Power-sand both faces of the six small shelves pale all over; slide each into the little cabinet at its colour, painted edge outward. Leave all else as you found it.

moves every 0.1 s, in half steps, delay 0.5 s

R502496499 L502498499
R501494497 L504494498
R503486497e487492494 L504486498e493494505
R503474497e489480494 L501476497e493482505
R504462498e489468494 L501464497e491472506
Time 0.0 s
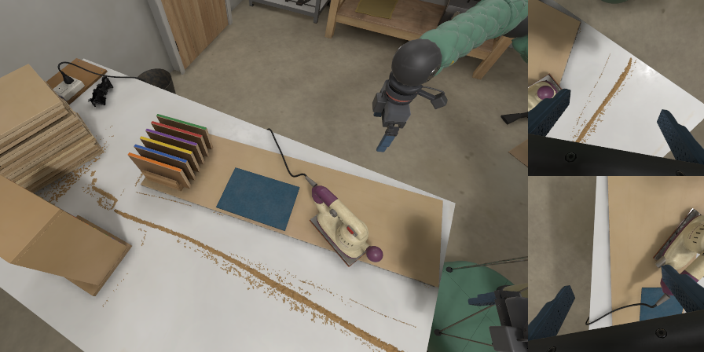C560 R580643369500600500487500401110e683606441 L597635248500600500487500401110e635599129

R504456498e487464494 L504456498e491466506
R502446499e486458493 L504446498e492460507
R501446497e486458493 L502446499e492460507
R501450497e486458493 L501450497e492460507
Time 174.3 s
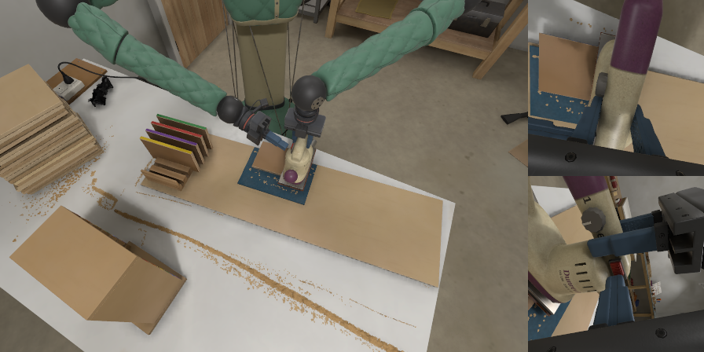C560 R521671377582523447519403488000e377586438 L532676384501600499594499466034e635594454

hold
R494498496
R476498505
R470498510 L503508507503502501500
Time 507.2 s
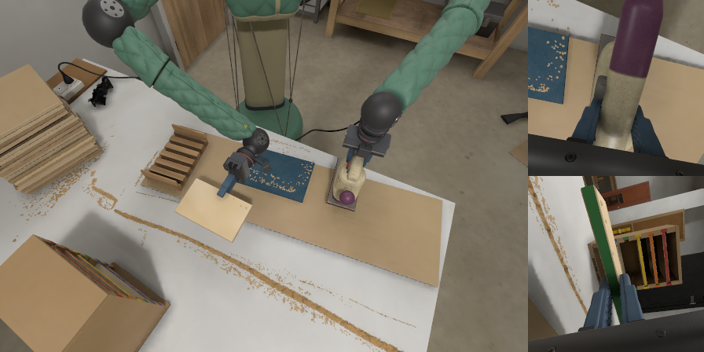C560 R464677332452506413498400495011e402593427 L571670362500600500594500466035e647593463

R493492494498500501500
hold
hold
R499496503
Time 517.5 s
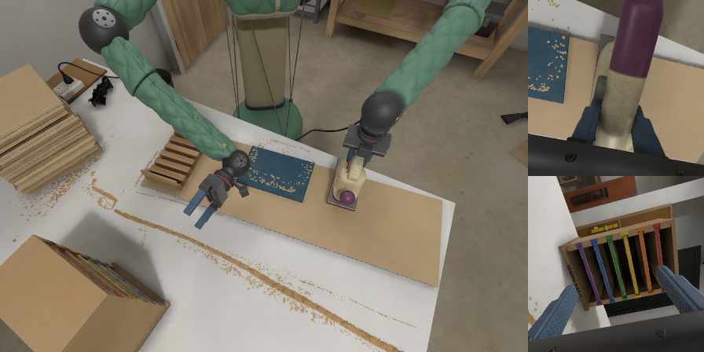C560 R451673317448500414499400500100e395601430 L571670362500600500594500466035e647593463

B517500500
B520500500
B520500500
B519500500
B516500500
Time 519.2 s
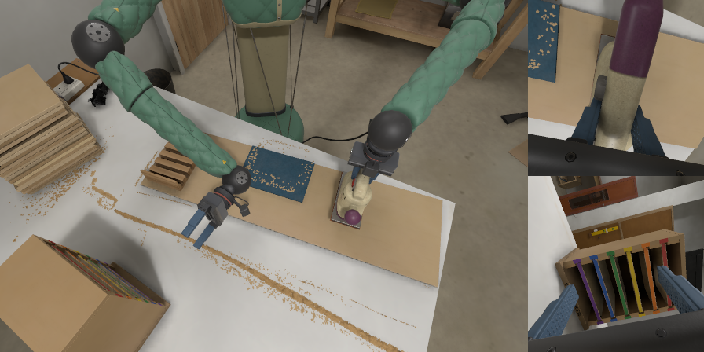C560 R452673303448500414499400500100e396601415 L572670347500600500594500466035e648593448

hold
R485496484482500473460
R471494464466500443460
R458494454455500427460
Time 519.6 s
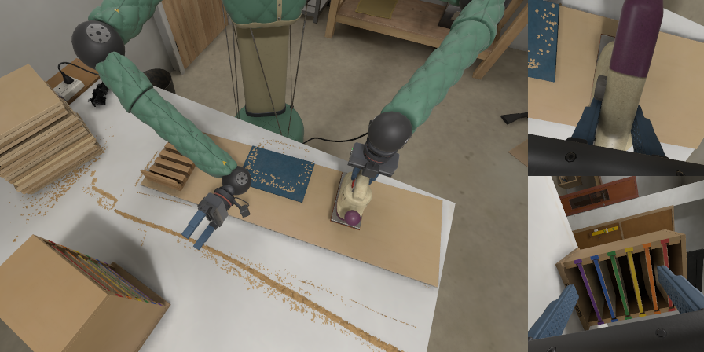C560 R452673302448500414499400500100e396601415 L572670347500600500594500466035e648593448

R456492451451500421477
R458492450450500419500e507564508
R459492452450500419500e513558506
R461492451451498421500e517558506
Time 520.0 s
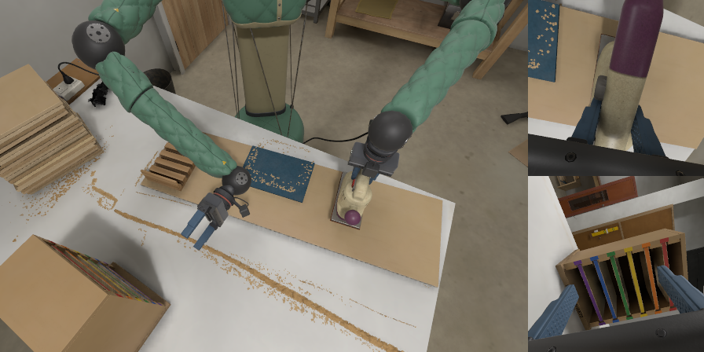C560 R451673300448500414486401508083e394605416 L572670347500600500594500466035e648593448

R461492451453498422500e524556505
R461492451459500430500
R464494454467500446500
R467496455482500471500
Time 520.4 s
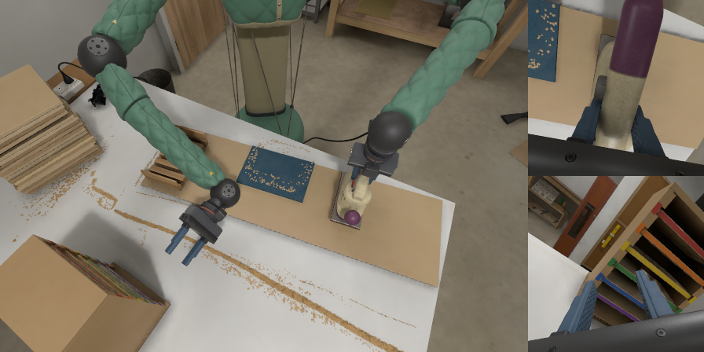C560 R442672289448500415436434539049e391616419 L572670347500600500594500466035e648593448

R469494454492500490500
R471496456
R474496457500498500500
R469494456
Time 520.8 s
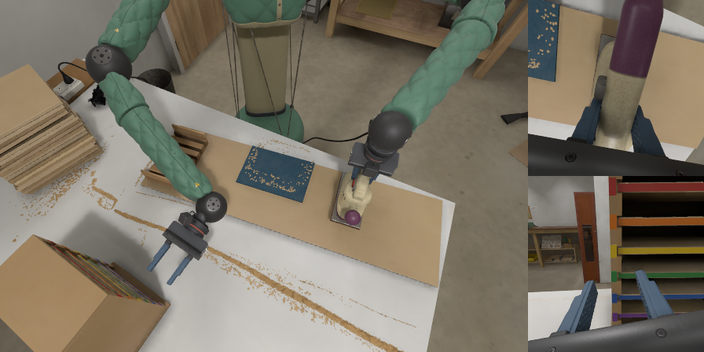C560 R434671278448501415415490552049e392624421 L572670347500600500594500466035e648593448

R470494458
R473496459
R475496465500500500488
R483496479
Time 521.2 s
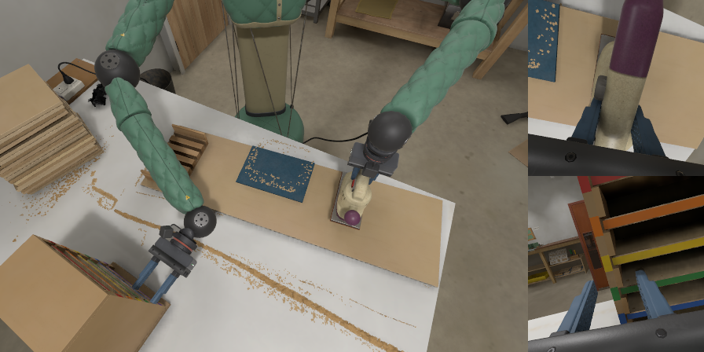C560 R427671267448500415415500552049e398625419 L572670347500600500594500466035e648593448

R490494491500500500460
R496494502500500500460
R498494505500500500476
hold
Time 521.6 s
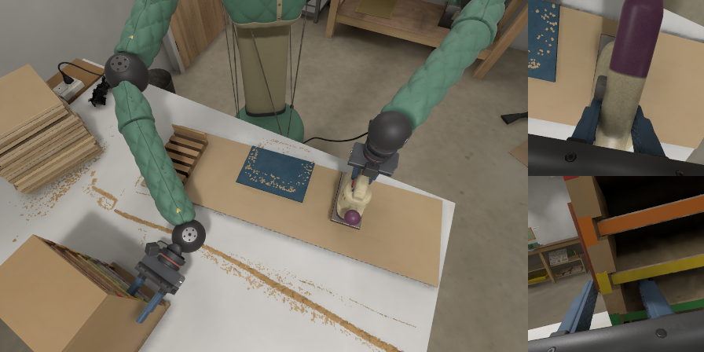C560 R421671257448500414414500552049e406626416 L572670347500600500594500466035e648593448

hold
hold
R495496509
R492496512
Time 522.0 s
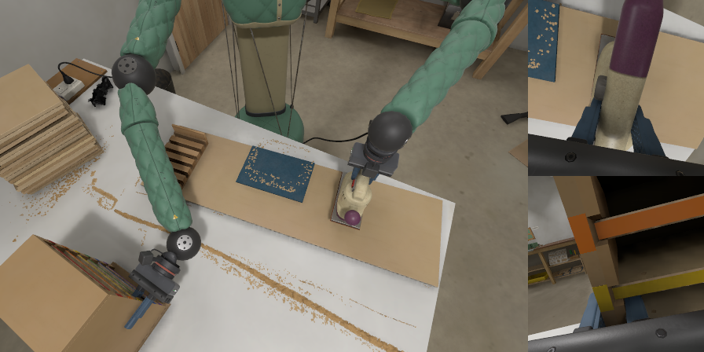C560 R420671254449500414414500551018e407626416 L572670347500600500594500466035e649593448

R484496519
R473496530
R457496543500502500500e479506506
R445496550500504500500e470504510
R440496550500504500500e468508513
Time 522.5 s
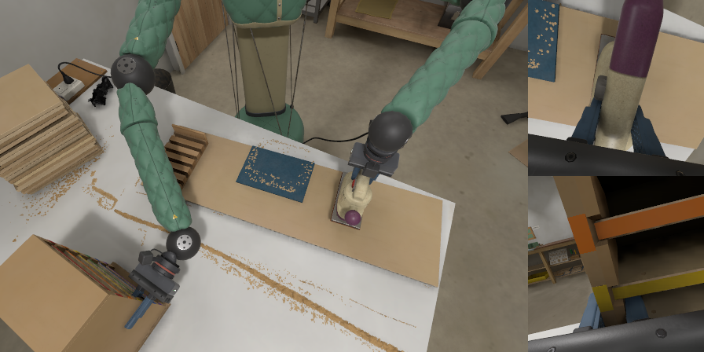C560 R420671255449500414414500551018e407626416 L572670347500600500594500466035e649593448

R442496549500502500500e469508515
R444496549
R445496550500502500500
R445496550
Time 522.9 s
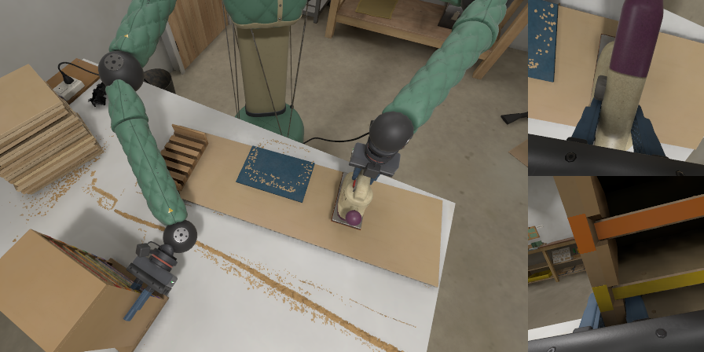C560 R416671261451500413413500549018e394623420 L572670347500600500594500466035e649593448

R443496551500504500500
R443496551
R443496551498504501500 L497486503
R445496550
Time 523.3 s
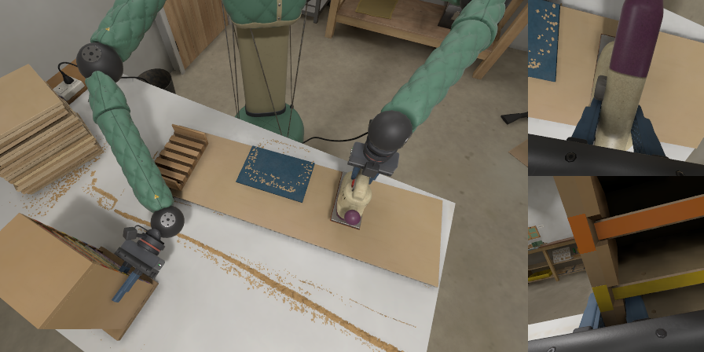C560 R407671270453500412412500547018e379622426 L572670347500600500594500466035e649593448

R446496552500504500500e473500519
R447496551500502500500e473500519
R444496553e474502521
R445496550e476504521
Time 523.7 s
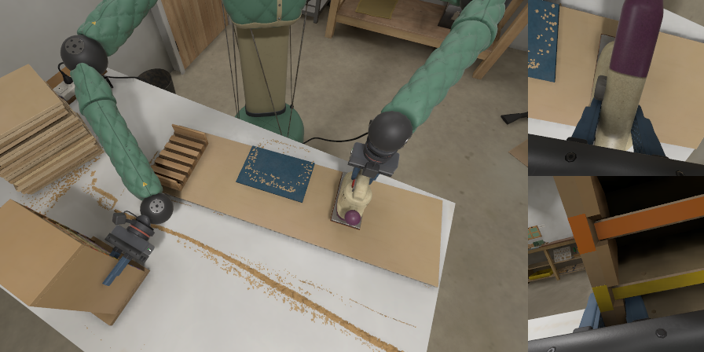C560 R399671279454500411411500546018e369621431 L572670347500600500594500466035e649593448

R449496549500506500500e480504519
R456496541e488508513
R463496532500506500500e498508505
R478496520e510510494
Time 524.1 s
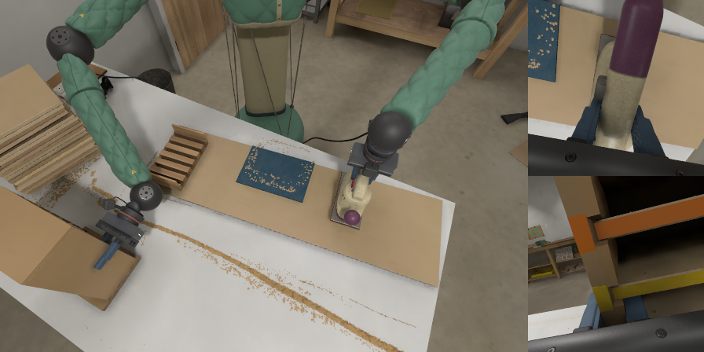C560 R389671289457500410410500543018e355618441 L572670347500600500594500466035e649593448

R486498512500506500530e518512486
R490498506
R497496503500506500524
R506496504
